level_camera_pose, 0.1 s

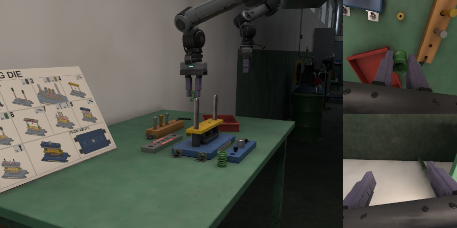R 415 93 1868, 0 100 0, -27 0 -96, 94. L 86 156 1289, 1 100 -1, -88 1 47, 26. Base. Camera 1160, 0 18 98, 100 0 0
R604523717500600500473500404094 L522539572501600499412501547026 B500500500

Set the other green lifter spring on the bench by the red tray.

L520550577500600500412500547000
